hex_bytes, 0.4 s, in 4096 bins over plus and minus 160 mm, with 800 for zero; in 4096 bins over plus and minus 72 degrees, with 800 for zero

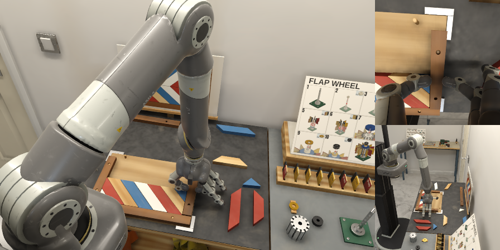R 42 912 631, 1 100 0, 98 -1 -18, 22, tips 0 -25 158, 30 108 170, 0 20 160, -30 107 171. Base. Camera 1794, 2 69 73, 100 -3 0

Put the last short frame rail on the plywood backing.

7FE7FE806800800800DE08007E580980080080080082A80F8007CA831800800800
